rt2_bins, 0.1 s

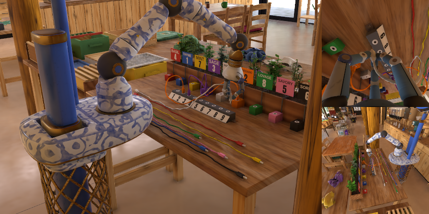R 561 -129 928, -3 16 -99, -59 79 14, 4, tips 0 -19 145, 5 3 145, -5 0 144. Base. Camera -537 -1203 1505, 52 77 -38, 82 -57 -4

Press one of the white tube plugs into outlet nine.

0 126 128 125 129 130 128 192 128 125 131 131 130 133 126 130 133 128 128 128
